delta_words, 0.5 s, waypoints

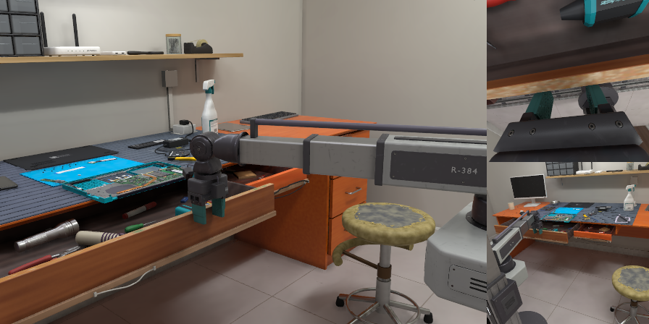R -97 408 1103, 0 100 0, 67 0 75, 56. Base. Camera 1147, 0 24 97, 100 2 0

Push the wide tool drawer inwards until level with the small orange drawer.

R left 52 away 47 tipaway 0 B500501500
